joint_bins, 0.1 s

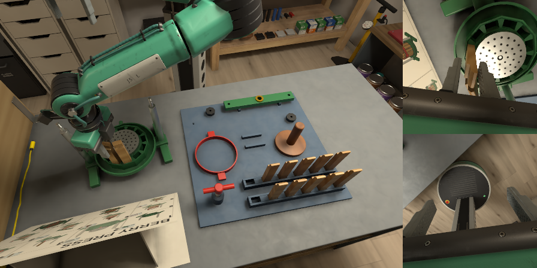R joints 94 42 -80 131 -80 98 -89, 402 -136 330, 0 0 -100, 0 -100 0, 110. L joints 90 16 -107 70 96 -73 151, 694 71 141, 0 -1 -100, -99 -14 0, 26. Torso joints 755. Base. Camera 922 426 684, -53 -18 -83, -30 95 -2

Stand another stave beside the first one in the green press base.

128 128 128 128 128 128 128 255 128 128 128 128 128 128 128 60 128 128 128 128
